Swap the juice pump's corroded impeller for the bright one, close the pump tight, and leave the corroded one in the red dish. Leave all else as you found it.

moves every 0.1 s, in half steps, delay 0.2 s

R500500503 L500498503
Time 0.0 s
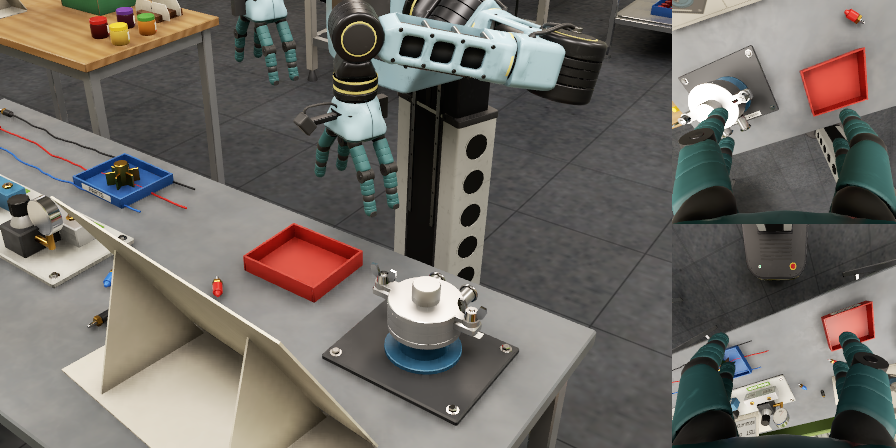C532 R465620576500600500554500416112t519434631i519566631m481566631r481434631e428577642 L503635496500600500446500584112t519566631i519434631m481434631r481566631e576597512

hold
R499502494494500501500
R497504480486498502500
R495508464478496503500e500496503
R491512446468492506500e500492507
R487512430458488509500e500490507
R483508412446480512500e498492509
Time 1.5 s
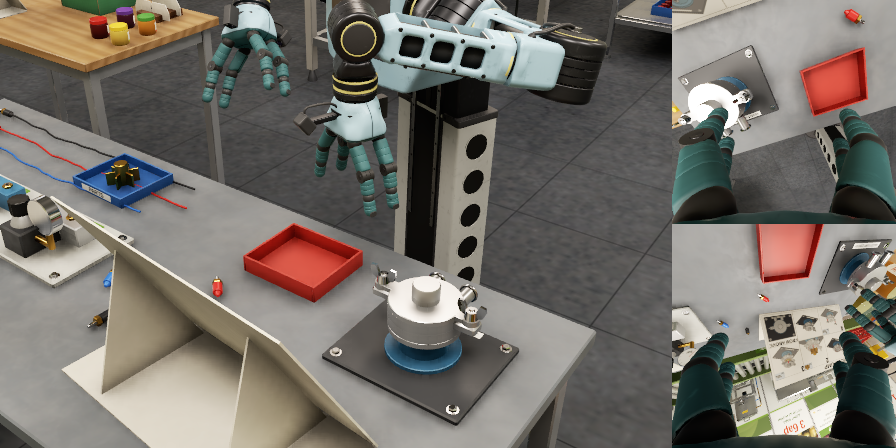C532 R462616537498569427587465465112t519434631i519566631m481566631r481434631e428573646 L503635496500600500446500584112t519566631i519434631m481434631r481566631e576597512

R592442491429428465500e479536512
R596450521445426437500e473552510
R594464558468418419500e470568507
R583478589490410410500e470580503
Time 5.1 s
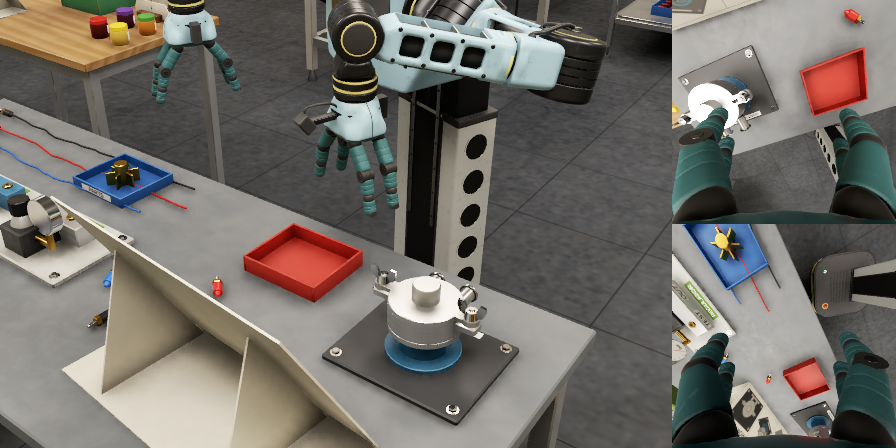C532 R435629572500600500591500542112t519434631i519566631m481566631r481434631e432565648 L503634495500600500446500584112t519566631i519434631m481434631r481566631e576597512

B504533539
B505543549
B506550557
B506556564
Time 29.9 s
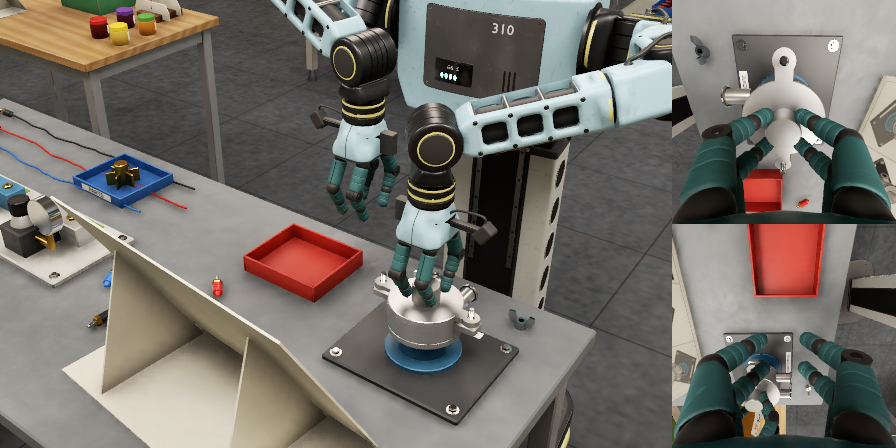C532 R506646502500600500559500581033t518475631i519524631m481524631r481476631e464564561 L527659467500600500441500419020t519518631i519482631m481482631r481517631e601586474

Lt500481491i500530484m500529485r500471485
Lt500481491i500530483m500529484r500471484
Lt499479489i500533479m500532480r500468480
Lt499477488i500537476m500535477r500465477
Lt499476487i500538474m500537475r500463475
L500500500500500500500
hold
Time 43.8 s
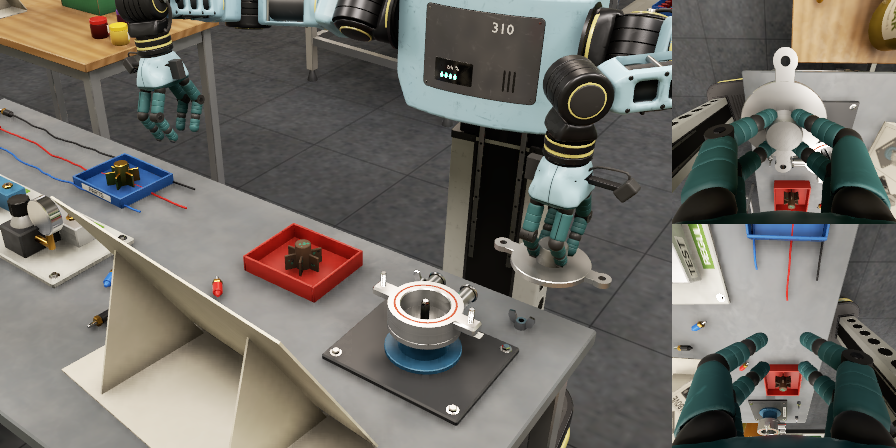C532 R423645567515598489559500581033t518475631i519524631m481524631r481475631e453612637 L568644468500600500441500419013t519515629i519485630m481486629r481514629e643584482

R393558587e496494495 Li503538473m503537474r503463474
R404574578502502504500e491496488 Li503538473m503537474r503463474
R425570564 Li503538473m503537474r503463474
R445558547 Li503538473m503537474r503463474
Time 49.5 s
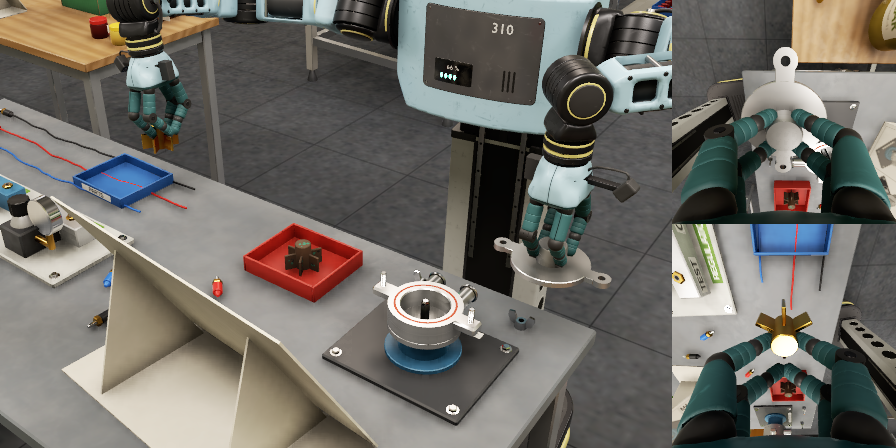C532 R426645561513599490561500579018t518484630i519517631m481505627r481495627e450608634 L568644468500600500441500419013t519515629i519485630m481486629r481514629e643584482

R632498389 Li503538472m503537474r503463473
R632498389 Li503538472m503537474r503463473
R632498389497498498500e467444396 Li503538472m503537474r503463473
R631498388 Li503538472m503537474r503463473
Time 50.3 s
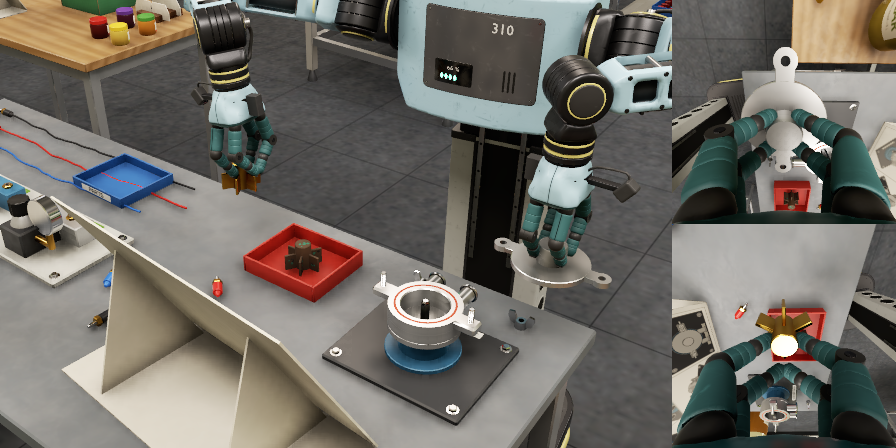C532 R466645524513599490560500580018t518484630i519517631m481505627r481495627e441591604 L568644468500600500441500419013t519515629i519485630m481486629r481514629e643584482

R631498388e534452346 Li503538472m503537474r503463473
R631498388 Li503538472m503537474r503463473
R631498388 Li503538472m503537474r503463473
R629500389497500498500 Li503538472m503537474r503463473
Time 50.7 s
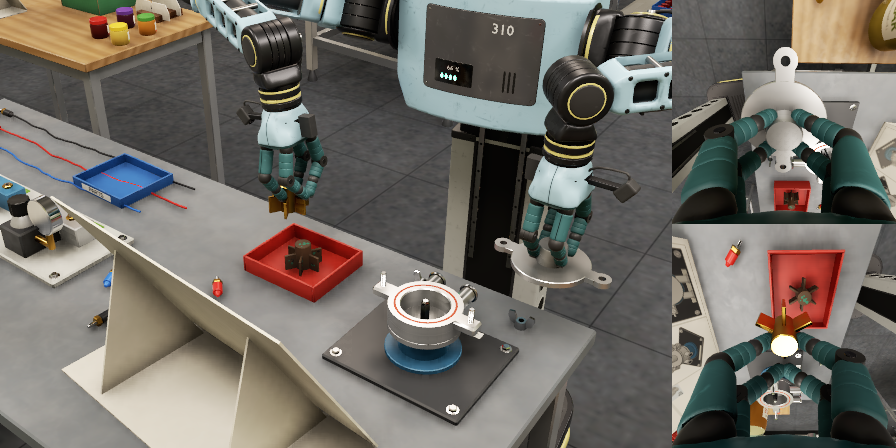C532 R487645505513599491559499580018t518484630i519517631m481505627r481495627e445583578 L568644468500600500441500419013t519515629i519485630m481486629r481514629e643584482

R628500391 Li503538472m503537474r503463473
R627500393 Li503538472m503537474r503463473
R625502396 Li503538472m503537474r503463473
R622502396 Li503538472m503537474r503463473
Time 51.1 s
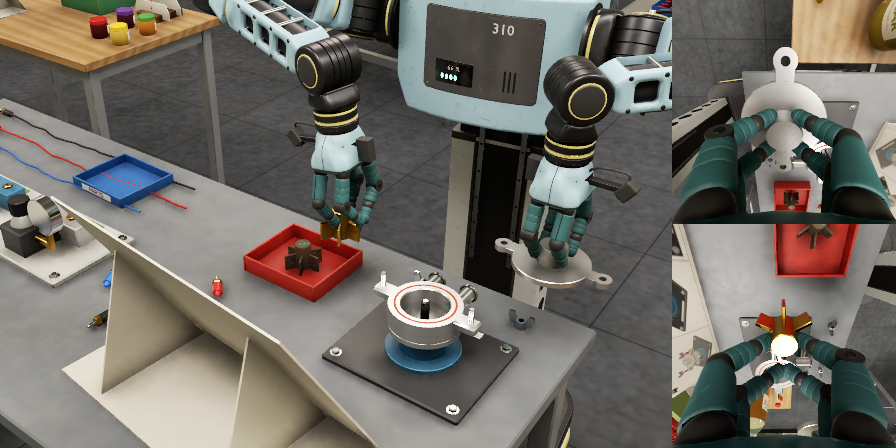C532 R504645489514599491559499580018t518484630i519517631m481505627r481495627e454581561 L568644468500600500441500419013t519515629i519485630m481486629r481514629e643584482

R615506401 Li503538472m503537474r503463473
R598516418 Li503538472m503537474r503463473
R575528439 Li503538472m503537474r503463473
R545534466 Li503538472m503537474r503463473
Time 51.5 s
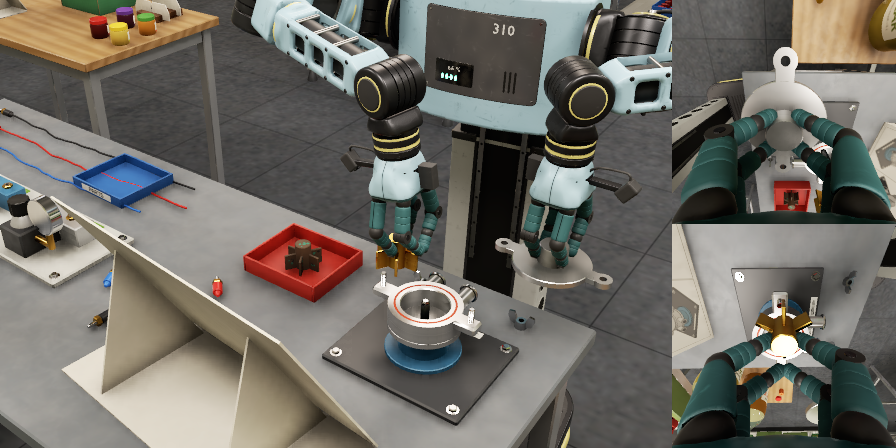C532 R523646472514599491559499581018t518484630i519517631m481505627r481495627e471583542 L568644468500600500441500419013t519515629i519485630m481486629r481514629e643584482

R522532484 Li503538472m503537474r503463473
R507522498 Li503538472m503537474r503463473
Li503538472m503537474r503463473
Li503538472m503537474r503463473
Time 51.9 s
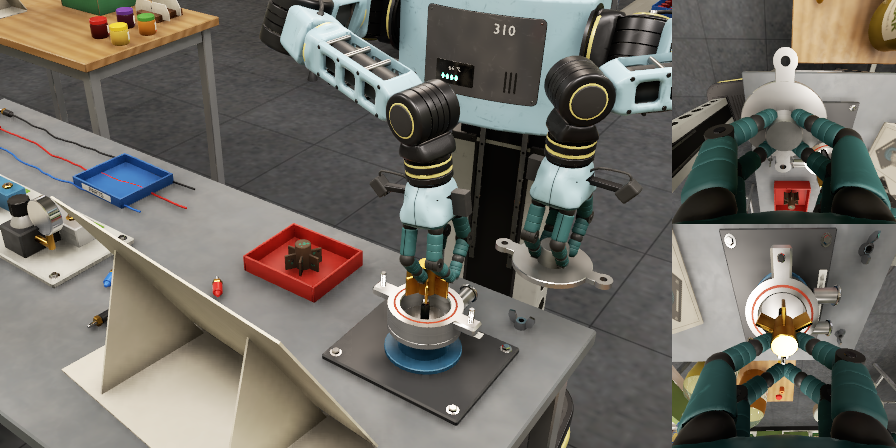C532 R531652465514599491559499580018t518484630i519517631m481505627r481495627e482588535 L568644468500600500441500419013t519515629i519485630m481486629r481514629e643584482

Li503538472m503537474r503463473
Rt500521491m500480487r500520487 Li503538472m503537474r503463473
Li503538472m503537474r503463473
Li503538472m503537474r503463473
Li503538472m503537474r503463473
R496498505 Li503538472m503537474r503463473
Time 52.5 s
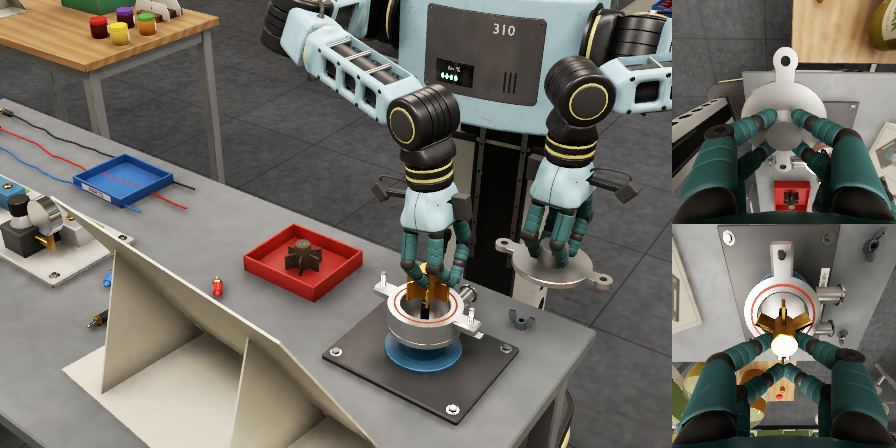C532 R531653465514598490559500580018t518483630i519517631m481505627r481495627e482588535 L568644468500600500441500419013t519515629i519485630m481486629r481514629e643584482

R495498506 Li503538472m503537474r503463473
Li503538472m503537474r503463473
Li503538472m503537474r503463473
Li503538472m503537474r503463473
Li503538472m503537474r503463473
Li503538472m503537474r503463473
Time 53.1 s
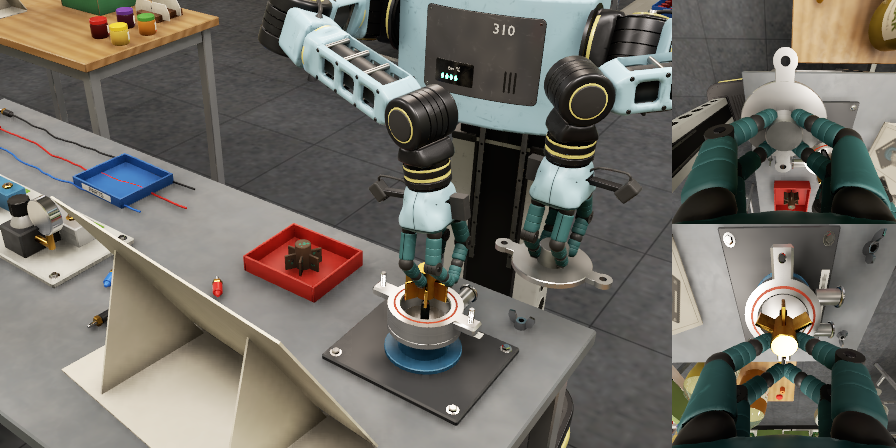C532 R531653465514598490559500580018t518483630i519517631m481505627r481495627e481588535 L568644468500600500441500419013t519515629i519485630m481486629r481514629e643584482

Li503538472m503537474r503463473
R499502504 Li503538472m503537474r503463473
R500508503 Li503538472m503537474r503463473
R500514503 Li503538472m503537474r503463473
R499520502 Li503538472m503537474r503463473
R498522503 Li503538472m503537474r503463473
R499524504e505508496 Li503538472m503537474r503463473
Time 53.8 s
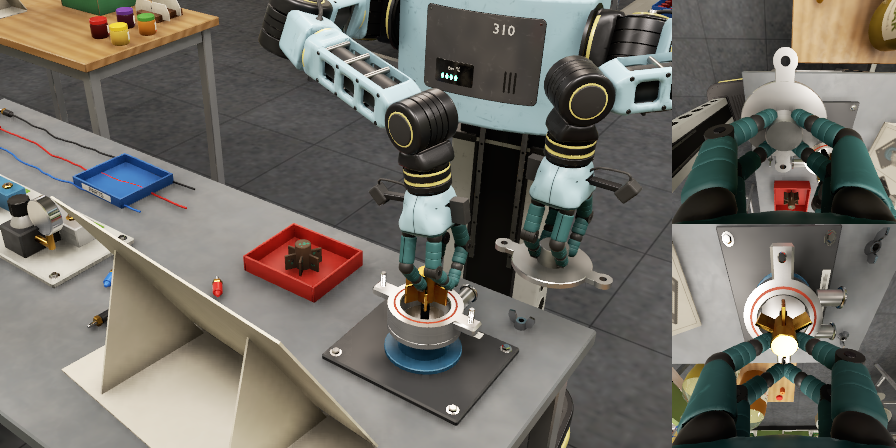C532 R531654465514598490559500580018t518483630i519517631m481505627r481495627e482589535 L568644468500600500441500419013t519515629i519485630m481486629r481514629e643584482

R499524504 Li503538472m504537474r503463473
R499526504 Li503538472m504537474r503463473
R499526504 Li503538472m504537474r503463473
R499526504 Li503538472m504537474r503463473
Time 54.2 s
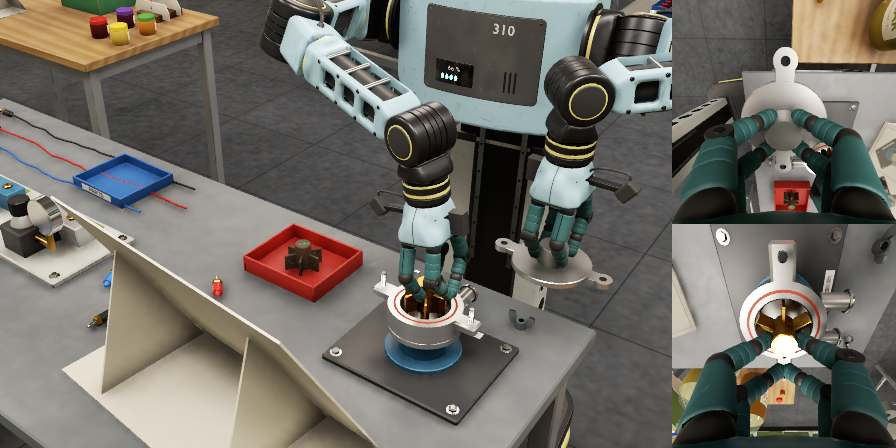C532 R531659465514598490559500580018t518483630i519517631m481505627r481495627e482590535 L568644468500600500441500419013t519515629i519485630m481486629r481514629e643584482

R499520504 Li503538472m504537474r503463473
R499514504 Li503538472m504537474r503463473
Li503538472m504537474r503463473
Li503538472m504537474r504463473
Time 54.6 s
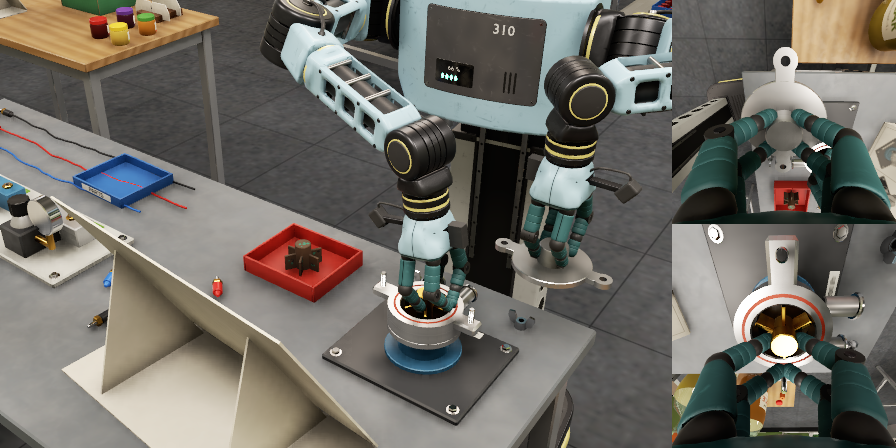C532 R531663465514598490559500580018t518483630i519517631m481505627r481495627e482593534 L568644468500600500441500419013t519515629i519485630m481486629r481514629e643584482

Li503538472m504537474r504463473
Li503538472m504537474r504463473
Li504538472m504537474r504463473
R498500503t501517494i499473486m500484491r500516491 Li504538472m504537474r504463473
R498502503t500506498i500489496m500494497r500506497 Li504538472m504537474r504463473
Rt500499500i500501500m500501500r500499500 Li504538472m504537474r504463473
R498504503t500497500i500503500m500503500r500497500 Li504538472m504537474r504463473
R498502503t500496500i500505500m500505500r500496500 Li504538472m504537474r504463473
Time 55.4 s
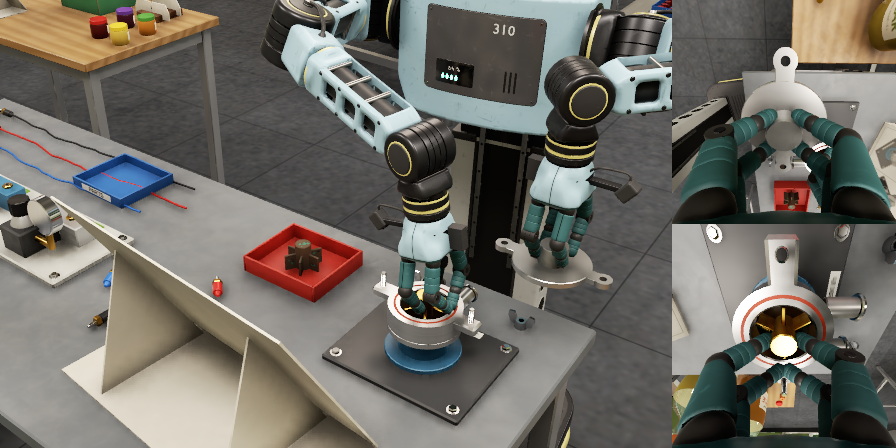C532 R531664465514598490559500580018t518483631i519517631m481505627r481494627e482593534 L568644468500600500441500419013t519515629i519485630m481486629r481514629e643584482

R500494503t500493500i500507500m500512502r500488502 Li504538472m504537474r504463473
R500484503i500507500m500515503r500485503 Li504538472m504537474r504463473
R501464506t500497500i500503500m500514503r500486503 Li504538473m504537474r504463473
R500444507 Li504538473m504537474r504463473
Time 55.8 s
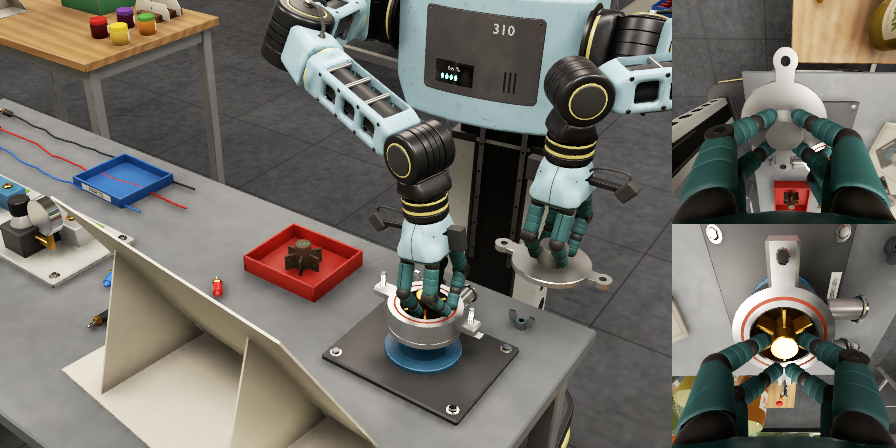C532 R531664465514598490559500580031t518477631i519523631m481513628r481487628e482593534 L568644468500600500441500420013t519515629i519485630m481486629r481514629e643584482

R499430522502500501500t500501500i500499500 Li504538472m504537474r504463473
R499430542503500502500t500504500i500496500m500497501r500503501 L498494503i504538472m504537474r504463473
R498446576507500508500t500504500i500496500 L488494503i504538472m504537474r504463473
R499466609509500512500t500504500i500496500 L470496503i504538472m504537474r504463473
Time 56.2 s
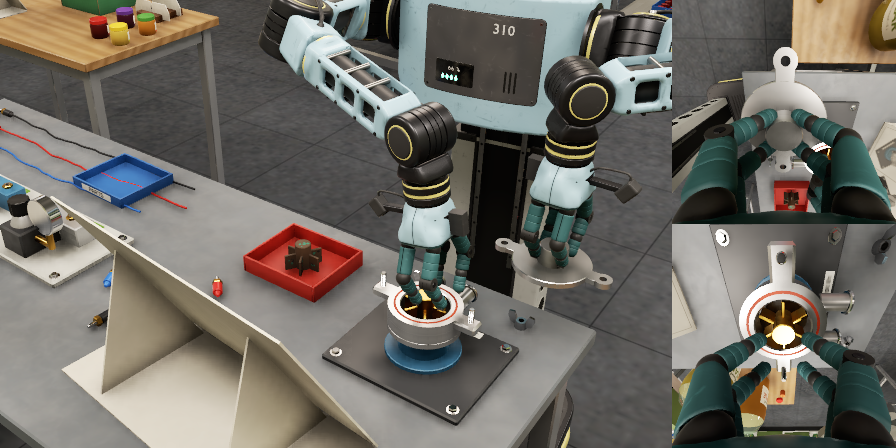C532 R531657466514598490559500580035t518475631i519526631m481523630r481477630e481589535 L568644468500600500441500419013t519515629i519485630m481486629r481514629e643584482

R499486632512500514500t500504500i500496500m500496500r500504500 L443496503i504538472m504537474r504463473
R498498643512498514500t500504500i500496500 L419496502i504538473m504537474r504463473
R498516640512498514500i500496500 L400496501i504538473m504537474r504463473
R498534630512498514500t500505499i500492498m500491497r500509497 L390498501i504538472m504537474r504463473
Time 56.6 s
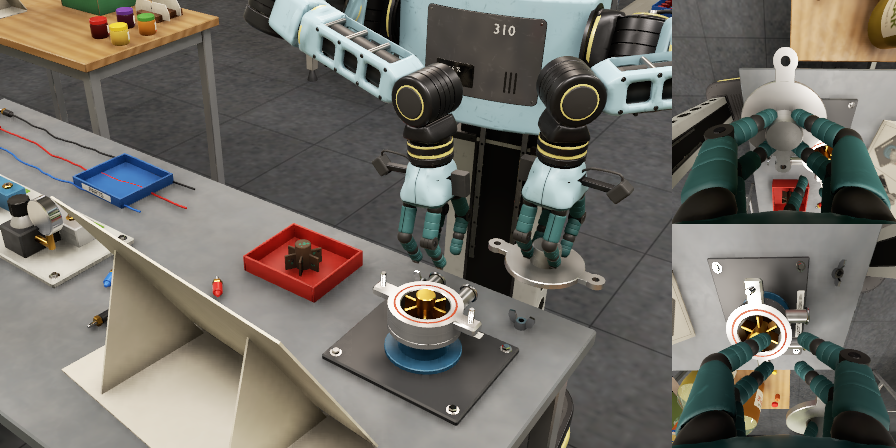C532 R531650483508600494560500580024t518480631i519521631m481519631r481481631e474580542 L563644468500600500441500419013t519515629i519485630m481486629r481514629e636583479

R500562607510500510500t500501500i500498500m500499500r500501500e487494510 L384500501i504538472m504537474r504463473
R502584584t500505499i500493498m500492498r500508498 L384498501i504538472m504537474r504463473
R503586560t500499501i500502501m500503501r500497501 L389502502i504538473m504537474r504463473
R502574541 L398506504i504538473m504537474r504463473
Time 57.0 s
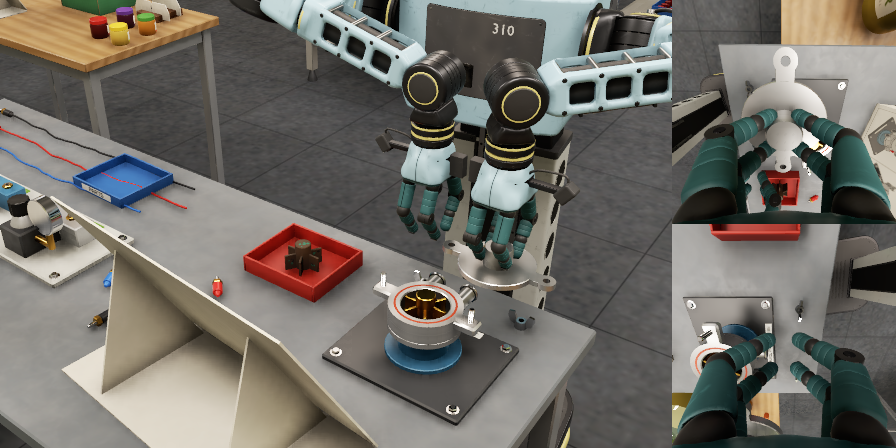C532 R531656502501600499559501581015t518484630i519515630m481514630r481486630e471578545 L545645467501600500441501419013t519515629i519485630m481486629r481514629e618581476

R501546526 L418516504i504538473m504537474r504463473e419506502
L443526503i504538472m504537474r504463473e442510502
L470530503i504538472m504537474r504463473e466514499
L489526502i504538473m504537474r504463473e484512498
